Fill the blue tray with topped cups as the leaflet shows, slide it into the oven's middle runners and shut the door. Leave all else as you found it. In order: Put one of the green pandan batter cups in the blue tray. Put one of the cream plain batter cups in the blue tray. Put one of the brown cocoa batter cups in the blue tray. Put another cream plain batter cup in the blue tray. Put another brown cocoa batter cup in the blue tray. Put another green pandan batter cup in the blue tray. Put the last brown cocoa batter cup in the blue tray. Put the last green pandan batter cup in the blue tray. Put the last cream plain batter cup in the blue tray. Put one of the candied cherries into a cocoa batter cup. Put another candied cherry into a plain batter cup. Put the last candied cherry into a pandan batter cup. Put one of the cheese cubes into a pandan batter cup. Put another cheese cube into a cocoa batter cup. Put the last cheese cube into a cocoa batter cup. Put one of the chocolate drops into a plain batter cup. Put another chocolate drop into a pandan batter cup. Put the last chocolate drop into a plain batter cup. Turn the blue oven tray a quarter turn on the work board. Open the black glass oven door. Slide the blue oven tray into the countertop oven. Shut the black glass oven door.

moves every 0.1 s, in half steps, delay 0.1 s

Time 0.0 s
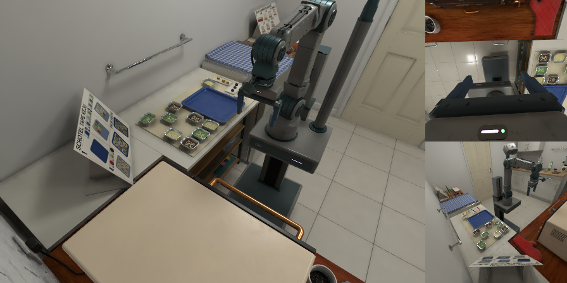C544 R543620408500600500415500553110e597558477

hold
E493500
E473500
E444499
E413499
E384499
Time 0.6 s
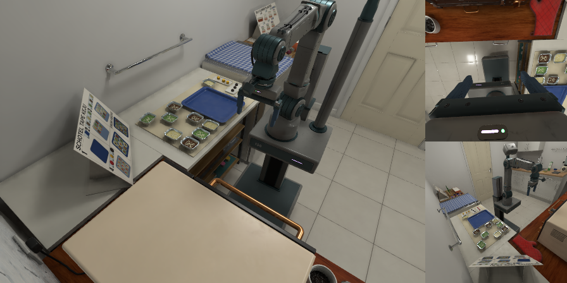C544 R543620408500600500415500553110e597558477

E361499
E346499
E340498
E343498
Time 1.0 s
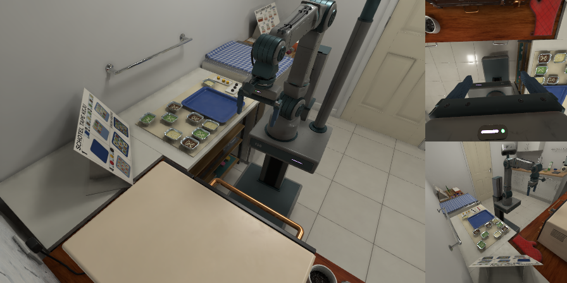C544 R543620408500600500415500553110e597558477

E355499
E375499
E402499
E435499
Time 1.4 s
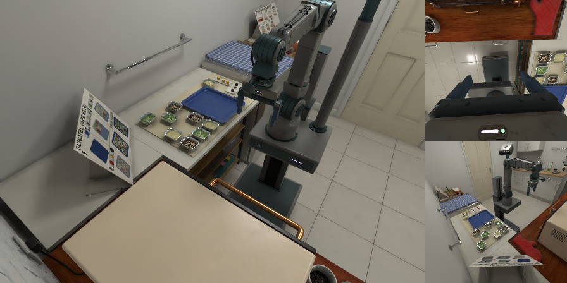C544 R543620408500600500415500553110e597558477

hold
hold
hold
hold
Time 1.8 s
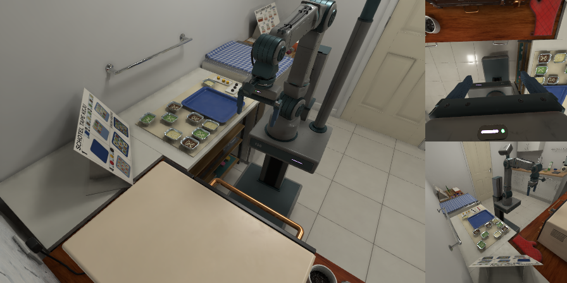C544 R543620408500600500415500553110e597558477

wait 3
E505500
E522501
E549501
E580501
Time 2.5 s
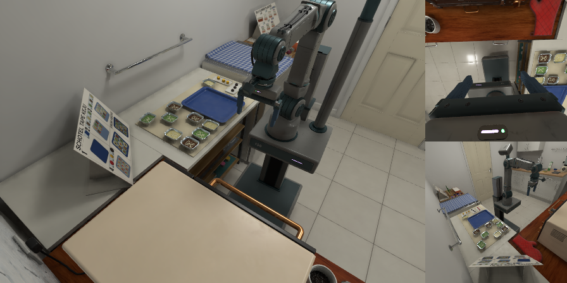C544 R543620408500600500415500553110e597558477

E609501
E633502
E652502
E663502
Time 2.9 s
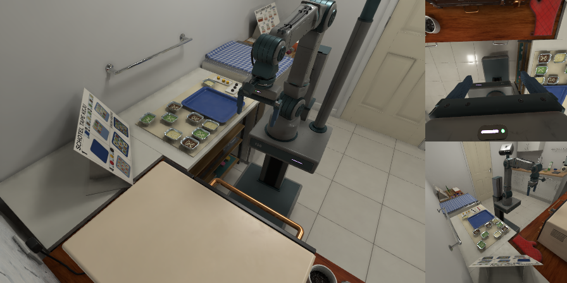C544 R543620408500600500415500553110e597558477

E666502
E662502
E650502
E631502
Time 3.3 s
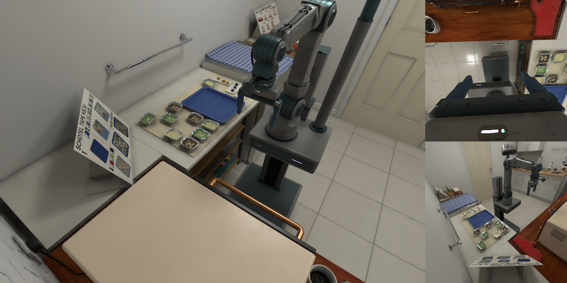C544 R543620408500600500415500553110e597558477

E605501
E575501
hold
hold
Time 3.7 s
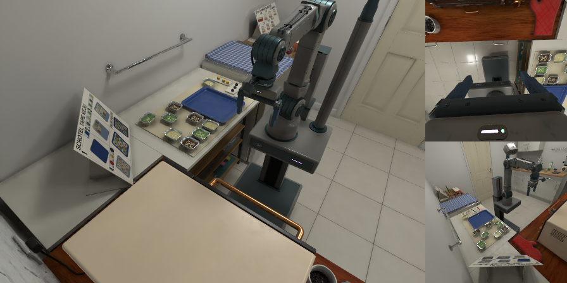C544 R543620408500600500415500553110e597558477

hold
hold
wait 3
B500500501
B503500509
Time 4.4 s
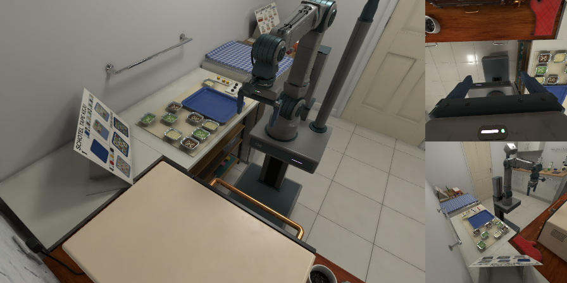C544 R543620408500600500415500553110e597558477

B508500523
B513500540
R501500497 B517501553
R502500499 B521501563
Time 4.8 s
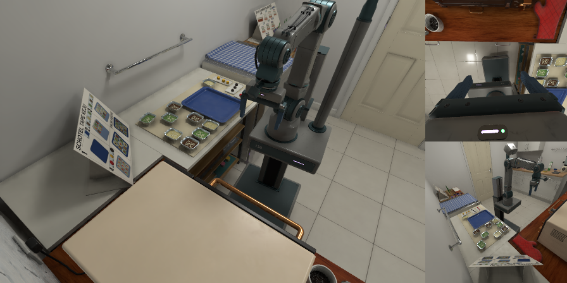C544 R547620400500600500411500546110e596558472

B524501569
B525502572
R502500499 B524502574
B523502569
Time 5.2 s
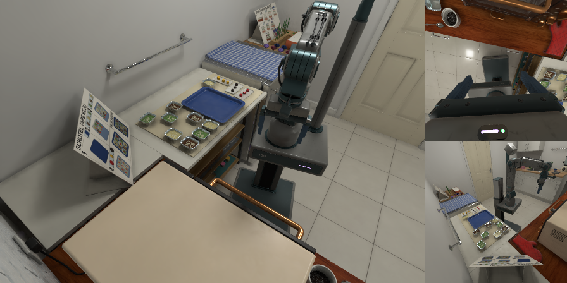C544 R563620381500600500404500527110e595558462

B521501561
R498500500 B518501551
R498500500 B513501539
B508501524
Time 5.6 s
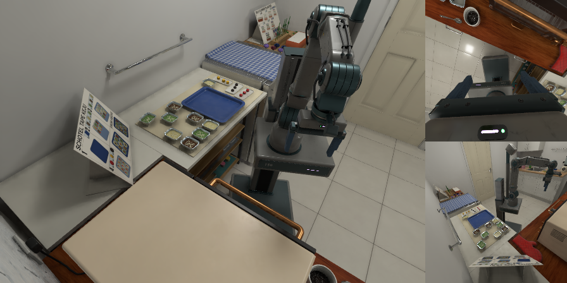C544 R579620368500600500400500510110e596558454

hold
R496500502 B500500496
B499500489
B500500484
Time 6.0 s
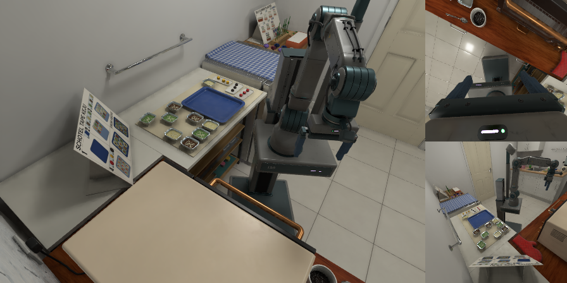C544 R581620367500600500400500508110e596558453

B500500479
B500500473
B499500467
B499500461
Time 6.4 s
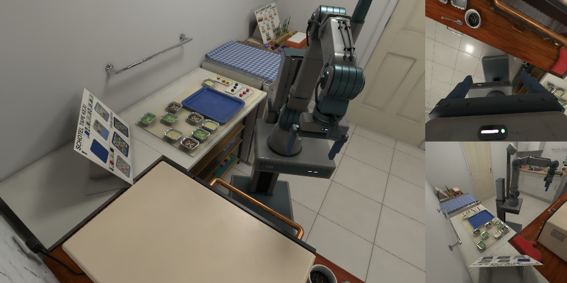C544 R574620368500600500401500514110e595558453

B499500456
R498500500 B499500452
B499500447
B499500442
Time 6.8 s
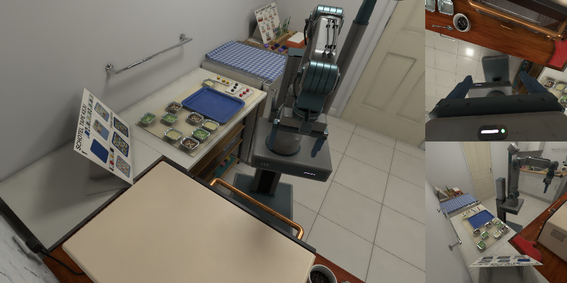C544 R560620373500600500404500527110e593558454

B499500438
B499500434
B499501430
B499501426
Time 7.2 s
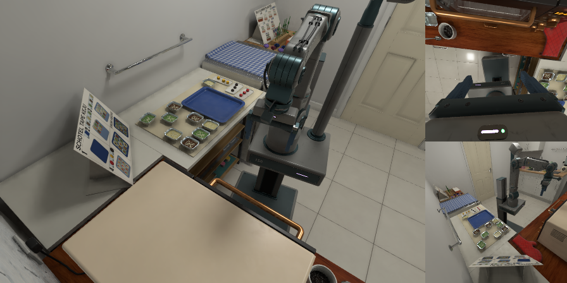C544 R543620382500600500411500545110e590558455

B499501423
B499501420
B499501418
B499501416
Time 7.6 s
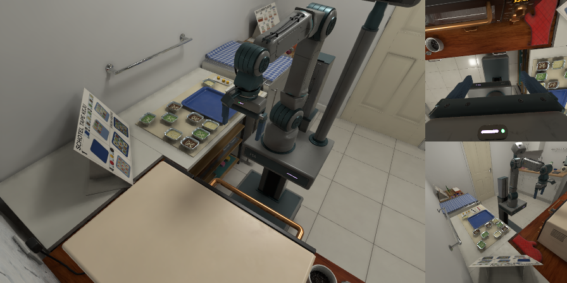C544 R525620397500600500423500564110e588558458

R498498501 B499501414
B499501413
B499501412
B499501412
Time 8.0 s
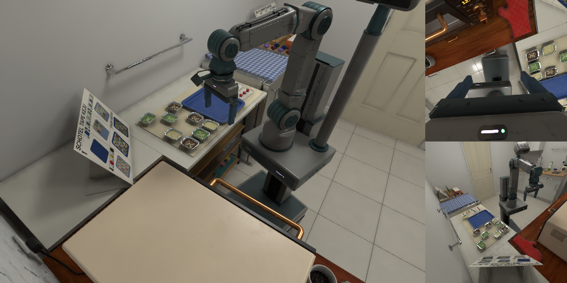C544 R509620418500600500442500582110e585558461

B499501412
B499501413
B499501414
B499501416
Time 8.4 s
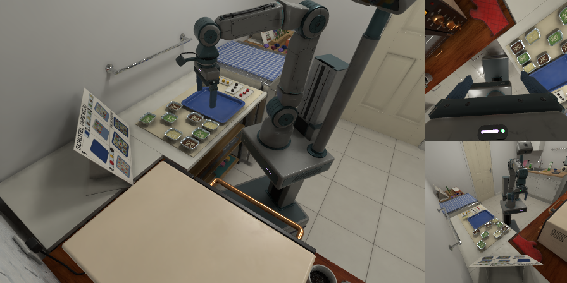C544 R499620443500600500465500594110e584558464

B499501418
B500501420
B500501422
B499501425
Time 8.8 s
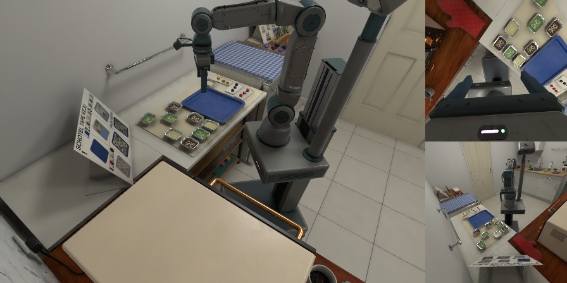C544 R496620467500600500489500599110e583558468

B499501428
B500501433
B500501437
R500502498 B500501441
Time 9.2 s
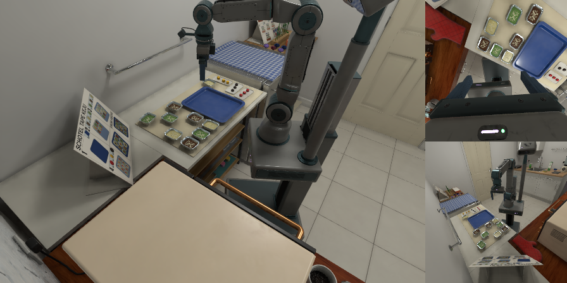C544 R498620489500600500510500600110e583558471

B500501445
B500501450
B500501455
B500501461
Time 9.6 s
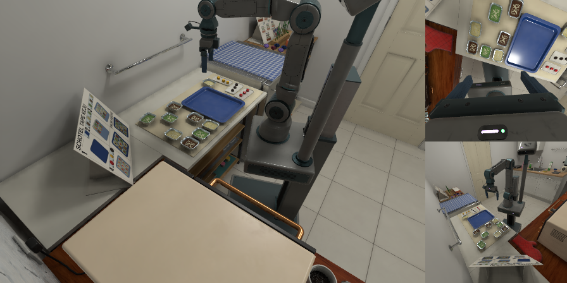C544 R502620505500600500526500597110e584558473

B500501466
B500501472
B500501477
B500501483
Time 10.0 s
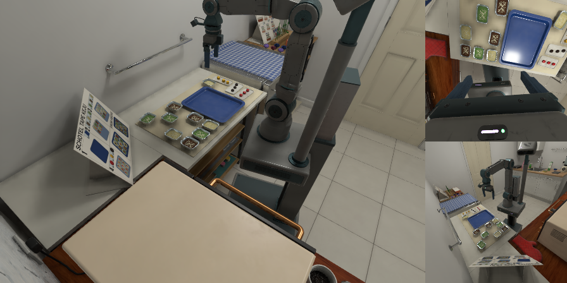C544 R506620514500600500535500594110e585558475

R499500498 B500501489
hold
hold
hold
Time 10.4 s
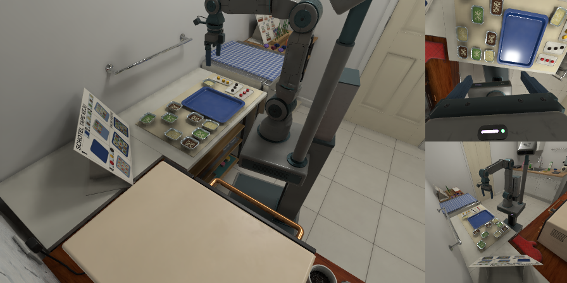C544 R507620516500600500537500593110e585558475

hold
R508516516500504500460 B500500500
R514534535500508500460
R522554556500514500460
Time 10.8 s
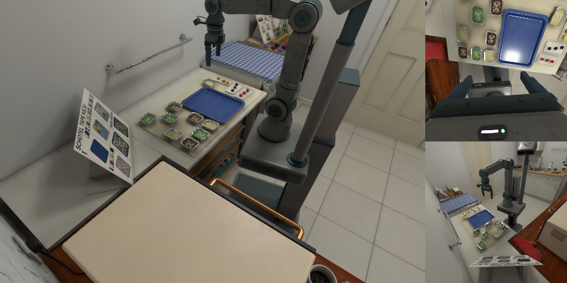C544 R509623518500600500539500592080e584558475

R527568571500518500460
R531576578500518500460
R531576578500518500487
R529568570500518500500
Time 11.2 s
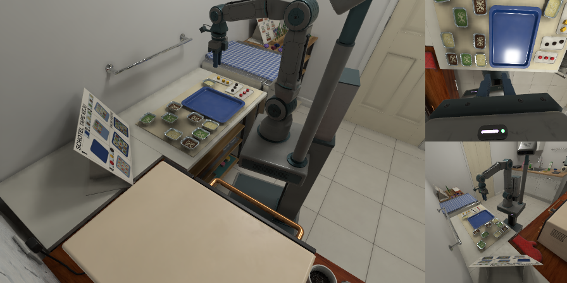C544 R514637533500600500550500586021e580558481

R525558559502516499500
R517542543502510499500
R512528530500506500500
R505514515501504502500
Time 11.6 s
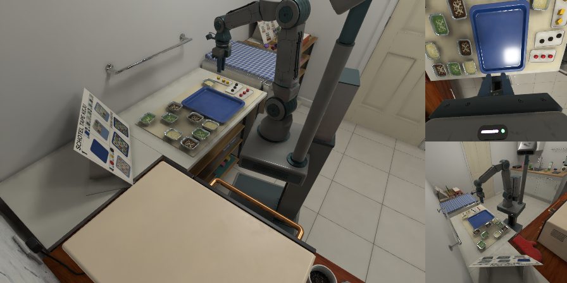C544 R519648545500600500558500581021e575559487

hold
hold
hold
R477510493500510500540
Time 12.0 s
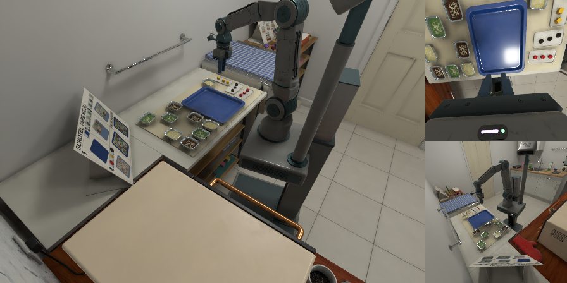C544 R519650546500600500560500580021e575559487

R450522484500520500540
R421534474499530498540
R405542470500536500532
R393548467502540499500
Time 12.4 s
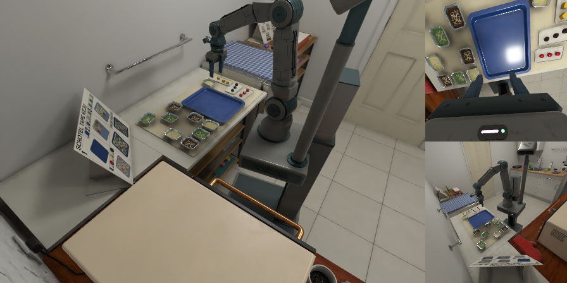C544 R507655542500600500572500569076e567561492

R391550466500542500500
R391550466501542502500
R393548465501542502500
R393548465501544502500
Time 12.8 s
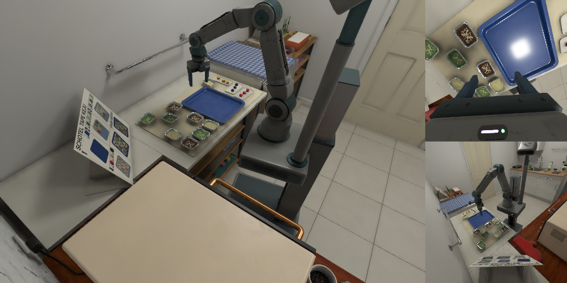C544 R484666535500600500590500544083e549567498

R391548466500544500500
R391548466500542500500
R391548466503542501500
R393548465503542501500
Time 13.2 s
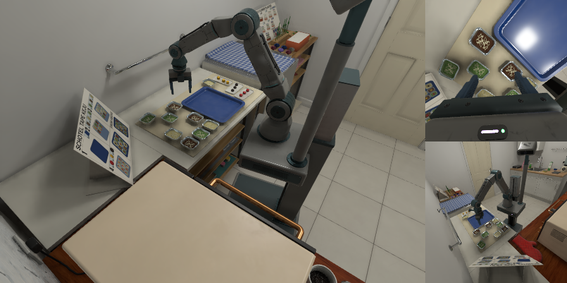C544 R457677526501600500600499509083e530579498

R393548465501542502500
R391548468501542502500
R393548467501542502500
R402544468501538502500
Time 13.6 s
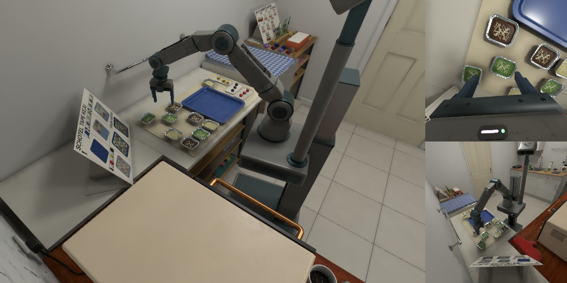C544 R434688518501600500597499477083e511596495

R417536474501532502500
R437526482501524502500
R456518488501518502500
R477510495
